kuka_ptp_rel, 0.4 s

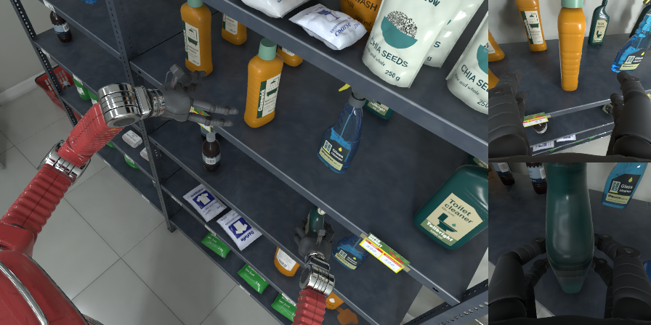R joints 36 15 -33 69 -134 31 -108, 731 -95 89, 76 48 -44, 53 -85 0, 41, tips 18 -28 147, 18 29 147, -18 29 147, -18 -28 147. L joints 62 39 -24 117 -136 85 -61, 611 227 528, 90 -24 -36, -26 -97 0, 126, tips 19 74 147, 18 -74 147, -18 -74 147, -18 74 147. Torso joints 624. Camera 158 -231 1151, 47 36 -81, 66 -75 5

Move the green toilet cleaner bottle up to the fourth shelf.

R: PTP_REL {A1 0.04, A2 0.10, A3 0.09, A4 0.38, A5 -0.20, A6 0.34, A7 0.31}
R: GRIP(22.5)
R: SET_thumb({thumb_x 0.0, thumb_y 10.6, thumb_z -4.4})
R: SET_index({index_x 0.0, index_y -16.6, index_z -7.5})
R: SET_middle({middle_x 0.0, middle_y -17.2, middle_z -7.4})
R: SET_ring({ring_x 0.0, ring_y 16.8, ring_z -7.5})
